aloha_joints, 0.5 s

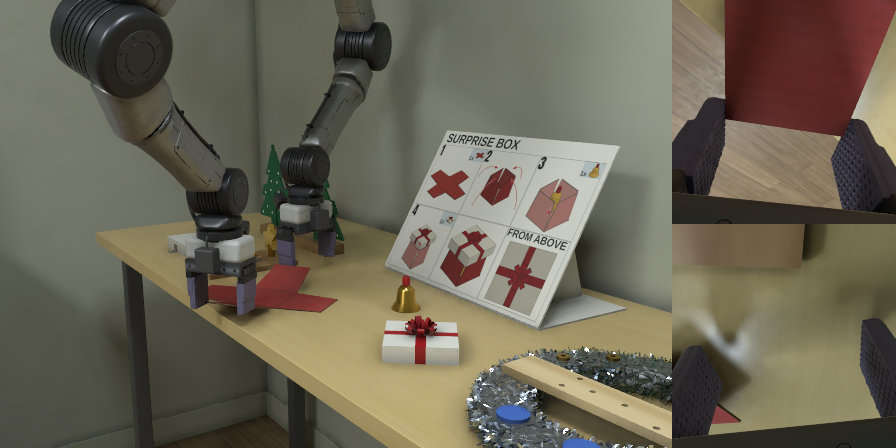R joints -17 41 -58 94 6 -51 -75, 75 -256 34, 0 -1 -100, -67 -74 1, 94. L joints 34 12 -121 81 28 -56 -3, 181 40 33, 0 0 -100, -94 34 0, 72. Torso joints 730. Base. Camera -48 1082 368, 5 -98 -20, -100 -5 -1
[0.596, 0.216, -2.105, 1.412, 0.488, -0.976, -0.061, 0.77, -0.305, 0.715, -1.013, 1.648, 0.098, -0.893, -1.310, 1.00, 0.730, 0.000, 0.000, 0.000]

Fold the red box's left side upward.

[0.595, 0.215, -2.105, 1.409, 0.490, -0.975, -0.063, 0.74, -0.217, 0.736, -1.142, 1.678, 0.091, -0.927, -1.595, 1.00, 0.731, 0.000, 0.000, 0.000]
